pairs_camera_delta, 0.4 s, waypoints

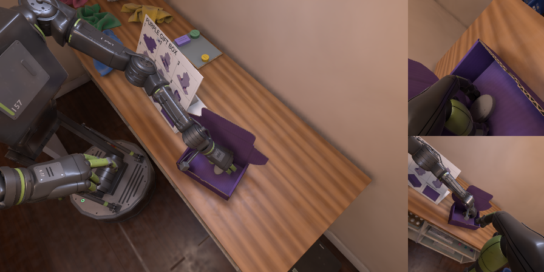R -260 99 516, 1 44 90, 82 -52 24, 96, tips 15 -12 123, 24 105 124, 6 106 125, -10 40 66, -22 39 59. L 70 119 932, 11 28 95, -85 -48 24, 53, tips 15 -13 125, 24 -80 126, 6 -81 126, -10 -41 66, -22 -40 59. Base. Camera 1666, 0 -45 -89

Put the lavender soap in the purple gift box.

R: position x=+0 y=+0 z=+0 rotation rx=-0.1 ry=+0.0 rz=+0.0 thumb thumb_x=+0 thumb_y=+0 thumb_z=+0 index index_x=+0 index_y=+0 index_z=+0 middle middle_x=+0 middle_y=+0 middle_z=+0 ring ring_x=+0 ring_y=+0 ring_z=+0 little little_x=+0 little_y=+0 little_z=+0 | L: position x=+0 y=-2 z=+1 grip=+1 thumb thumb_x=+0 thumb_y=+0 thumb_z=+0 index index_x=+0 index_y=+0 index_z=+0 middle middle_x=+0 middle_y=+0 middle_z=+0 ring ring_x=+0 ring_y=+0 ring_z=+0 little little_x=+1 little_y=+1 little_z=+1 | base forward=+0 left=+0 turn_left=+0.0
